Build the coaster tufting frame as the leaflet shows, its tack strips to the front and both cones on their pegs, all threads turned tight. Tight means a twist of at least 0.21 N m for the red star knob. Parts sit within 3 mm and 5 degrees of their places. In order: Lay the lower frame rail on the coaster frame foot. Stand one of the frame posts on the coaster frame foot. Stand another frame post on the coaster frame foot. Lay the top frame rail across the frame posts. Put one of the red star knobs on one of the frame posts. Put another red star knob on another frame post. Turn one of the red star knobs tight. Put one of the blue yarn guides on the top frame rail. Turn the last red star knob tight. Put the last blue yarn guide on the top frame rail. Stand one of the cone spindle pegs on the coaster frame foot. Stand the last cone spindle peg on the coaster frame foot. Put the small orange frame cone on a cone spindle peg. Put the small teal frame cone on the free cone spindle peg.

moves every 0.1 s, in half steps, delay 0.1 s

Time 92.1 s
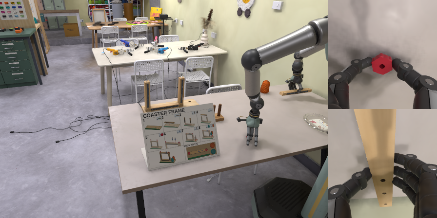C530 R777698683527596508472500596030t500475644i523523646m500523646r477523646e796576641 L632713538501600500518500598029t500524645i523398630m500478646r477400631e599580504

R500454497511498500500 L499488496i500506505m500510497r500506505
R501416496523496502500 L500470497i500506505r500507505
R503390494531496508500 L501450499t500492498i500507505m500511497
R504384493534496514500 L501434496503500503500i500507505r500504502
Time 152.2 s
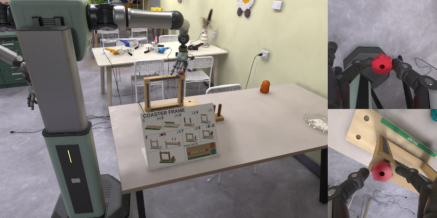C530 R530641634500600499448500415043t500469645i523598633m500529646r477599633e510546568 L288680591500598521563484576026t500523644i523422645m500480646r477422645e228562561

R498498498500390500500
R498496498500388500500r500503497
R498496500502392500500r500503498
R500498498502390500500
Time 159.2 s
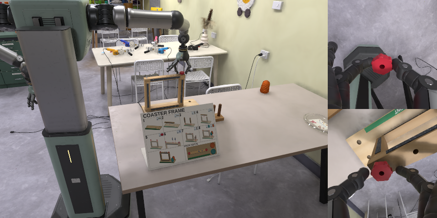C530 R530641634500600499400500502043t500469645i523600631m500530647r477602629e510546568 L288681591500598521563484576026t500523644i523422645m500480646r477422645e228562561

R498498498502394500500i500502498
R498498498502394500500
R498498498500392500500
R500498498500394500500i500503498
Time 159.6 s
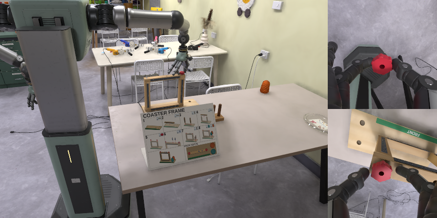C530 R530641634500600500430500429043t500469645i523601631m500530647r477602629e510546568 L288681591500598521563484576026t500523644i523422645m500480646r477422645e228562561

R500496498502394500500
R498496498502394500500i500502498
R498498498500402500500
R498498498500438500500
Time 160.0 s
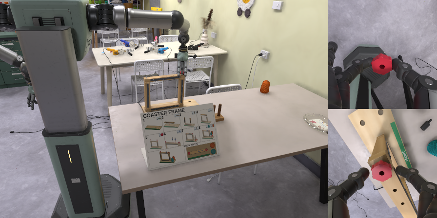C530 R530641634500600500502500400043t500469645i523603629m500530647r477602629e510546568 L288681591500598521563484576026t500523644i523422645m500480646r477422645e228562561

hold
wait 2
Rt500501500m500498500
Rt500505500m500495500
Rt500508500m500492500
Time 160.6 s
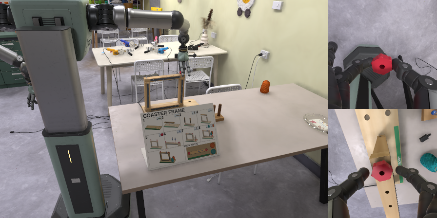C530 R530641634500600500519500402043t500469645i523603629m500530647r477602629e510546568 L288681591500598521563484576026t500523644i523422645m500480646r477422645e228562561

Rt500511500m500489500
Rt500502499i500499501m500496499
R498498498500508498500t500508498i500496504m500487496r500497502
R498498498500546498500t500514495i500494505m500478491r500494505
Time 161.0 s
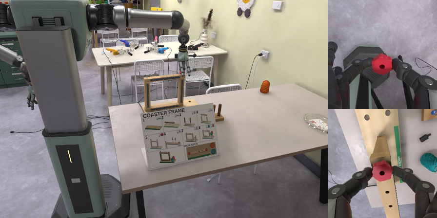C530 R530641634500600500519500402027t500476645i523603629m500521647r477602629e510546568 L288681591500598521563484576026t500523644i523422645m500480646r477422645e228562561

R498498498500586500500t500519493i500494505m500473488r500494505
R498498498500604500500i500494505m500475489r500494505
R498498498500606500500t500519493i500494505m500474488r500494505
R498496500500608500500i500493505r500493505
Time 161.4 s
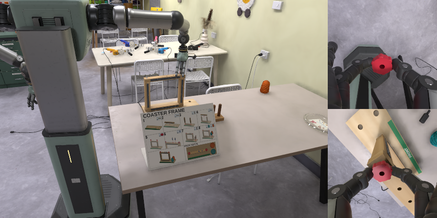C530 R530641634500600499467500406024t500478644i523597634m500519646r477596635e510546568 L288681591500598521563484576026t500523644i523422645m500480646r477422645e228562561

R498496498500606500500r500493505
R498498498500606500500
R498498498500606500500i500496502r500496503
R496496497500606500500i500495503r500498501
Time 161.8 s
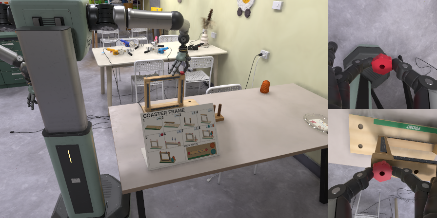C530 R530641634500600500409500459024t500478644i523589639m500519646r477589640e510547568 L288681591500598521563484576026t500523644i523422645m500480646r477422645e228562561

R498496498500608500500
R498498498498608500500i500495503r500501499
R498498498498608500500
R498496498500608498500
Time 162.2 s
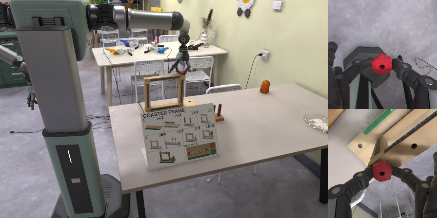C530 R530641634500600500407500537024t500478644i523585642m500519646r477583644e510547568 L288680591500598521563484576026t500523644i523422645m500480646r477422645e228562561

R498498498500606498500
R498498498500606500500
R498498498500606500500
R498498498500608500500
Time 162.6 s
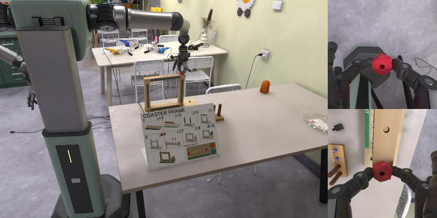C530 R530641634500600500463500593024t500478644i523582644m500519646r477584643e510548568 L288681591500598521563484576026t500523644i523422645m500480646r477422645e228562561

R498498498500608500500
R498496498500606500500e500496500
R498498498500608500500
R498498498500610500500
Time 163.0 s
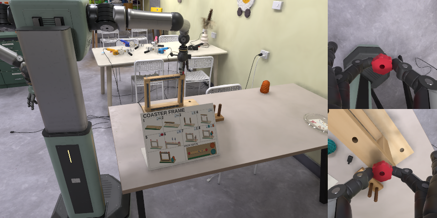C530 R530641634500600500541500591024t500478644i523582644m500520646r477584643e510548568 L288681591500598521563484576026t500523644i523422645m500480646r477422645e228562561

R499498496500600500500
R499498496500564500500
R496498499500524500500
Rt500515494m500476490
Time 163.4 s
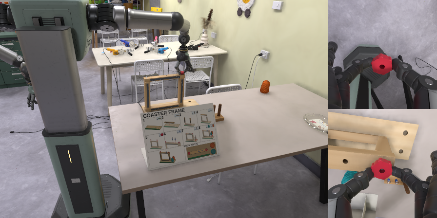C530 R531641634500600501589500546022t500479644i523582644m500519645r477584643e510547567 L288681591500598521563484576026t500523644i523422645m500480646r477422645e228562561

R498498498500502500500t500517494m500474489
R498498498t500513495m500480492r500504498
Rt500504499m500493498r500501499
Rt500499500m500501500r500499500
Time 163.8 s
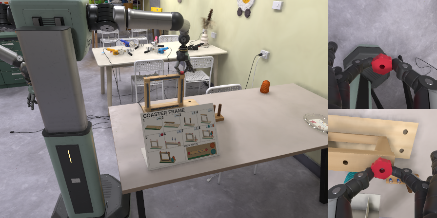C530 R531641634500600500590500545023t500479644i523582644m500519646r477585642e510548568 L288681591500598521563484576026t500523644i523422645m500480646r477422645e228562561

Rr500499501
Rt500499500
Rt500499500m500501500
Rt500497500i500504498m500503500r500502499
Rt500492500i500509494m500508500r500508495
Rt500488500i500514491m500511500r500509494
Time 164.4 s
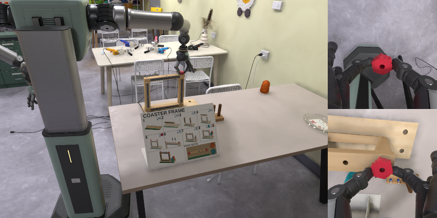C530 R530641634500600500590500544028t500476644i523583643m500522646r477585642e510548568 L288681591500598521563484576026t500523644i523422645m500480646r477422645e228562561

Rt500491500i500514490r500512491
Ri500510492
Ri500506495m500502501r500504496
Rr500504496
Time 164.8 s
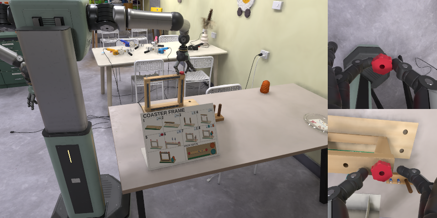C530 R530641634500600500590500544048t500467644i523598634m500532646r477596635e510548568 L288681591500598521563484576026t500523644i523422645m500480646r477422645e228562561

hold
Ri500503497r500504497
Ri500502498
Ri500502498
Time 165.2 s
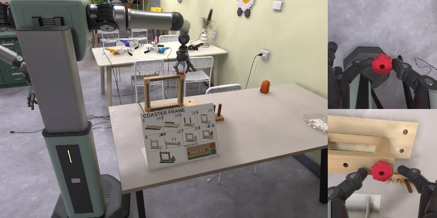C530 R530641634500600500590500544049t500466644i523601631m500533647r477596635e510548568 L288681591500598521563484576026t500523644i523422645m500480646r477422645e228562561

Rt500501501m500498500r500505495
R496496497500500498500t500505501m500494500
R496494499t500508501m500491500
Rt500511500m500489500
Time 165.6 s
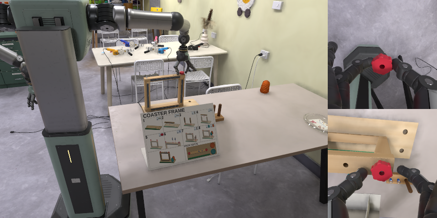C530 R530641634500600500590499544047t500467645i523600631m500531647r477599632e510548567 L288681591500598521563484576026t500523644i523422645m500480646r477422645e228562561

Rt500512500m500489500
Rt500504499i500502498m500495499r500504497
Rt500507498i500500499m500490497r500502498
Rt500510496i500497503m500483493r500498501
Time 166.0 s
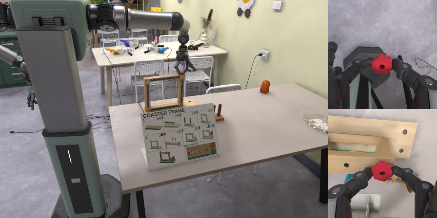C530 R530641634501600500590499544028t500476646i523600631m500522647r477599633e510548568 L288681591500598521563484576026t500523644i523422645m500480646r477422645e228562561

Rt500512496i500494504m500482493r500494505
Rt500513496i500494505m500482493r500494505
Ri500494505r500494505
Rt500512496i500493504r500493505
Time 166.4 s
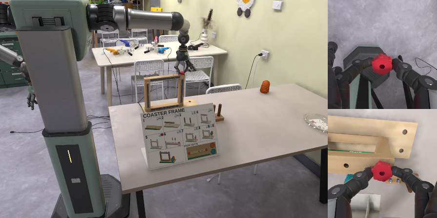C530 R530641635501600500590499544026t500477645i523594636m500520646r477596635e510548568 L288681591500598521563484576026t500523644i523422645m500480646r477422645e228562561

Ri500496503
R498498498500506500500t500514495m500479492r500497502
R496498497500540500500t500518493m500473488r500498501
R496496497500570500500t500519493m500472488r500497502
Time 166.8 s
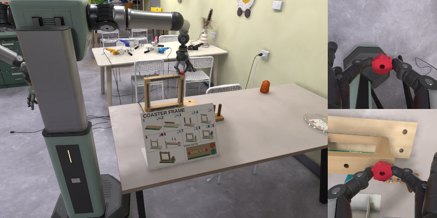C530 R530641634501600500591499542025t500477645i523587641m500520646r477590640e510548568 L288680591500598521563484576026t500523644i523422645m500480646r477422645e228562561

R498496498500552500500
Rm500472487r500497502
Rr500499501
hold
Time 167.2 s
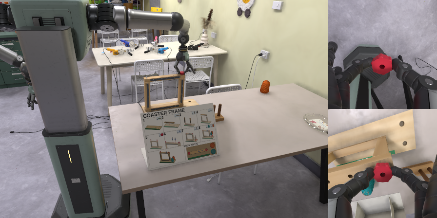C530 R530641635501600500599499510023t500479644i523589640m500520646r477587641e510548568 L288680591500598521563484576026t500523644i523422645m500480646r477422645e228562561

hold
Rr500502499
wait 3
Rt500509497m500485495
Rt500501500m500499500r500501500
Rt500499500m500501500
R496496497
R498496498500500500500t500499500m500500499
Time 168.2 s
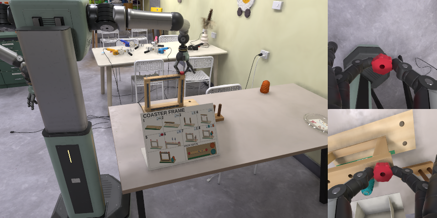C530 R530641635501600500599499510027t500477645i523589640m500522647r477587641e510548568 L288681591500598521563484576026t500523644i523422645m500480646r477422645e228562561

R498496498500492500500m500500499r500499501
R498498498500458500500t500495500i500501499m500504500r500499501
R498498498500424498500t500491500i500507495m500509500r500507495
R498498498500408498500t500493500i500509493m500507500
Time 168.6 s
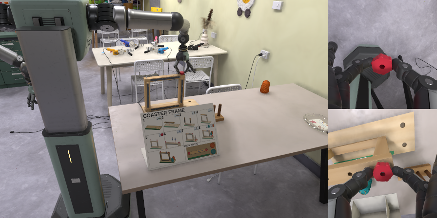C530 R530641635501600500597499524030t500476645i523589640m500523646r477588641e510548568 L288681591500598521563484576026t500523644i523422645m500480646r477422645e228562561

R498498498500404500500i500508494r500512491
R500498498500402502500i500504497m500501500
R500498498500404500500i500504497
R498498500500406500500i500504497
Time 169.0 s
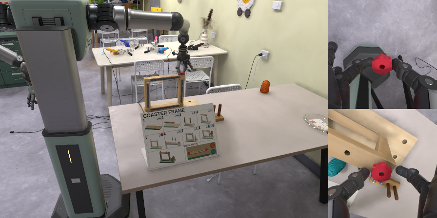C530 R530641635501600500557499582043t500469645i523594636m500530646r477597634e510548568 L288681591500598521563484576026t500523644i523422645m500480646r477422645e228562561

R498496498500406500500i500504496r500504496
R496496497500402500500i500504496
R498498498500410500500r500504497
R498498498500444500500i500506495
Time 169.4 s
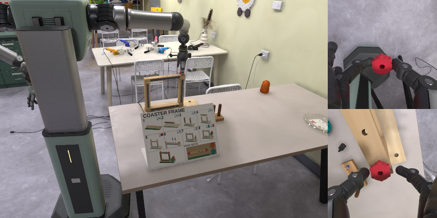C530 R530641635500600500489500599043t500469645i523597634m500530646r477599632e510548568 L288681591500598521563484576026t500523644i523422645m500480646r477422645e228562561

R498498498
Rr500501499
Ri500503497
hold
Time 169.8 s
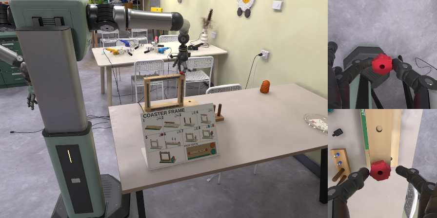C530 R530641635500600500465500594043t500469645i523601630m500530646r477603629e510548568 L288681591500598521563484576026t500523644i523422645m500480646r477422645e228562561

hold
R499498496t500503500m500497500
R499498494t500507500m500494500
R499498494t500510500m500491500
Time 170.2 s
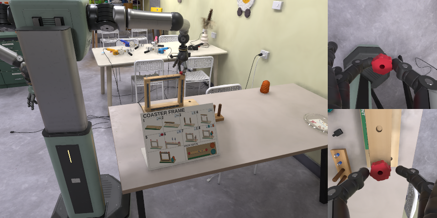C530 R530641635500600500465500594043t500469645i523600632m500529646r477602629e510548568 L288681591500598521563484576026t500523644i523422645m500480646r477422645e228562561

R497498494t500510500m500489500
R497498496500502500500t500505499i500502498m500493499r500499501
Rt500511496i500499500m500484494r500495504
Rt500517493i500497503m500475489r500494505
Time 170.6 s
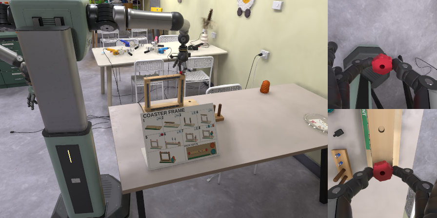C530 R530641634500600500466500594027t500477645i523599632m500522647r477602629e510548567 L288680591500598521563484576026t500523644i523422645m500480646r477422645e228562561

R498498498t500518492i500495504m500474488r500494505
Rt500519493i500495503m500473489r500494505
R498496498502508500500i500495504m500473488r500494505
R498496498500544500500i500495504r500493505
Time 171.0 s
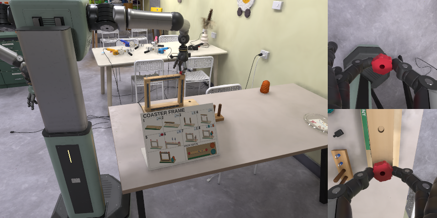C530 R530641634500600500466500594024t500479644i523593637m500520646r477596635e510548568 L288681591500598521563484576026t500523644i523422645m500480646r477422645e228562561

R499498496500574500500i500493504r500494504
R498498498500556500500i500497502r500497502
R498496498500522498500r500496502
hold
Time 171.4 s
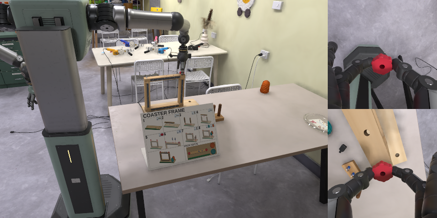C530 R530641634500600500502500600024t500479644i523585643m500520646r477589640e510548567 L288680591500598521563484576026t500523644i523422645m500480646r477422645e228562561

R498498498500504500500
Rt500518493i500503498r500496502
Rr500495502
Rt500514495m500479492r500497502
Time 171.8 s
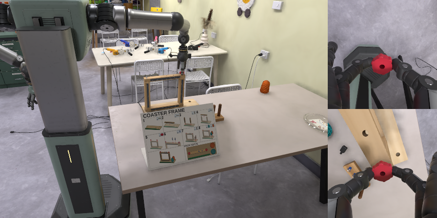C530 R530641634500600500504500600024t500479644i523586642m500520646r477584642e510548567 L288681591500598521563484576026t500523644i523422645m500480646r477422645e228562561

Rt500505499i500501499m500493498r500501500
Rt500499500i500501500m500500501r500504498
Rm500501500
Rt500499500
Rm500500499
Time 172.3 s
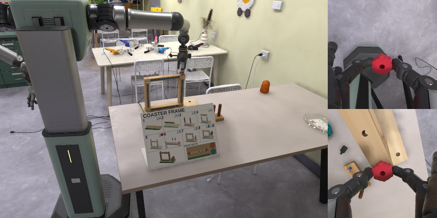C530 R530641634501600500504500600028t500477645i523585642m500523647r477585642e510548567 L288681591500598521563484576026t500523644i523422645m500480646r477422645e228562561

R498496498t500497500m500502500r500501499
R498482498t500492500i500506496m500507500r500506496
R498464498t500488500i500511492m500510500r500511492
R499440496504500497500t500492500m500507500r500512492
R497422496509500493500i500510492r500510493
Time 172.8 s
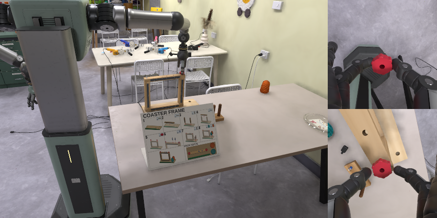C530 R530638634501600500505500600040t500470645i523591639m500528646r477590638e510547567 L288681592500598521563484576026t500523644i523422645m500480646r477422645e228562561

R497410494518500486500t500499500i500507494r500507495
R495408493524500483500i500505495r500504497
R495440493518500488500i500503497r500502498
hold
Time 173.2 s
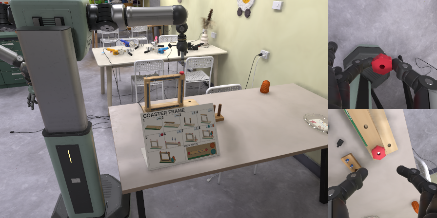C530 R530620634510599513504487599047t500467645i523600631m500532646r477602630e513537554 L288681592500598521563484576026t500523644i523422645m500480646r477422645e228562561

Rr500502498
hold
R498498500i500501500
hold
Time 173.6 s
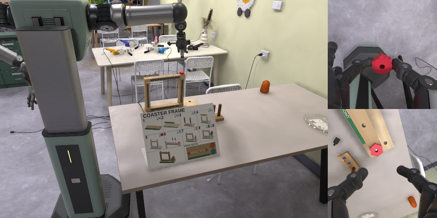C530 R530618634511598515504484599047t500467645i523602629m500532646r477601631e513535552 L288681592500598521563484576026t500523644i523422645m500480646r477422645e228562561

B500499495
B502495482
B505489464
B507485449
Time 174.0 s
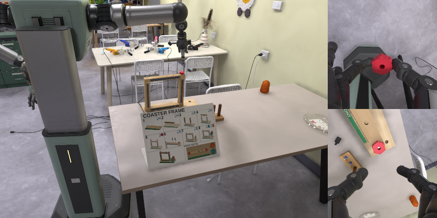C530 R532617630512598515506484599047t500467645i523603629m500532646r477601631e514535549 L290681593501598521565483574026t500523644i523422645m500479646r477422645e230562564

B507483442
B507483442
B506486452
B505490464
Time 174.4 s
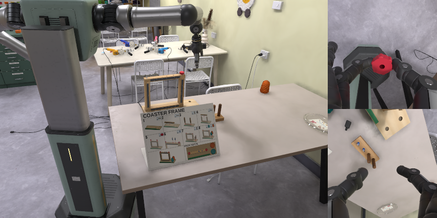C530 R556618606514598513522484596047t500467645i523603629m500532646r477601631e523535528 L310681609504598520576484563026t500523644i523422645m500479646r477422645e245562590

B502496483
R490492499
B500500499
B501499497
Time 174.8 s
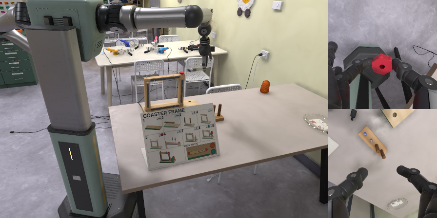C530 R563617595514598512528484595047t500467645i523603629m500532646r477601631e526535519 L318680614505598520580484558026t500523644i523422645m500479646r477422645e252562599

B501498495
B501498494
B501497492
B501497491
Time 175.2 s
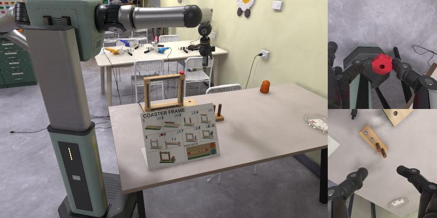C530 R564617593515598512530484594047t500467645i523603629m500532646r477601631e526535518 L320681615505598520581484557026t500523644i523422645m500479646r477422645e254562601

B501497490
B502497488
B502497487
B502496486
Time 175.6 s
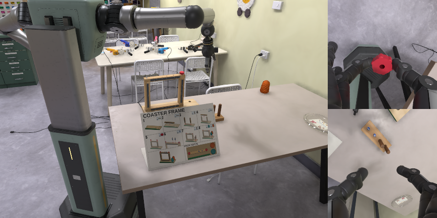C530 R568617587515598511533484593047t500467645i523603629m500532646r477601631e527535513 L324680617506598520583484554026t500523644i523422645m500479646r477422645e258562606

B502496486
B502496485
B502495484
B502495483
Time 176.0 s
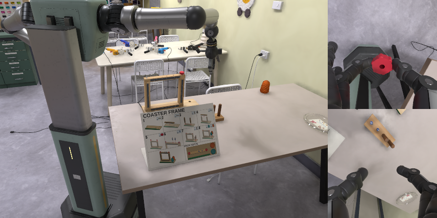C530 R572617579516598511537484592047t500467645i523603629m500532646r477601631e528535508 L330681620507598520585484550026t500523644i523422645m500479646r477422645e263562612

B502495483
B502495483
B503495482
B503495482
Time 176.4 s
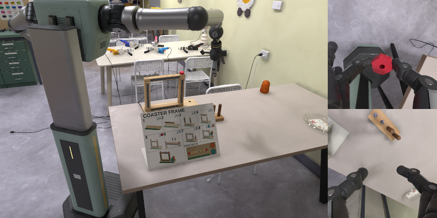C530 R577617569516598510542484590047t500467645i523603629m500532646r477601631e530535500 L337681623508598519587484546026t500523644i523422645m500479646r477422645e270562618

B502495482
B502495483
B502495484
B502496484
